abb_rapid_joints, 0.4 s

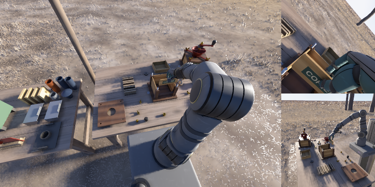R joints 59 5 32 123 45 22 -65, 457 -141 996, 6 1 -100, 100 -2 6, 2, tips 12 32 104, 18 46 105, 3 47 105. Torso joints 563. Base. Head -11 54. Camera 10 144 1525, 57 -12 -81, -20 -98 0
MoveAbsJ [59.3,5.3,31.6,123.5,44.9,21.6,-65.4], vmax, fine, tool0;
g_MoveTo 1.8;
Set_thumb [12.0,32.4,104.3];
Set_index [17.5,46.3,105.2];
Set_middle [2.8,47.2,105.0];
Set_torso [563.0];
Set_base [0.0,0.0,0.0];
Set_head [-11.5,54.3];

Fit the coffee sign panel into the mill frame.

MoveAbsJ [62.0,11.8,34.4,125.7,54.6,14.6,-78.6], vmax, fine, tool0;
g_MoveTo 0.5;
Set_thumb [12.2,41.8,101.0];
Set_index [17.1,40.9,103.5];
Set_middle [3.1,44.0,103.5];
Set_base [0.2,-0.1,0.0];
Set_head [-11.5,54.2];
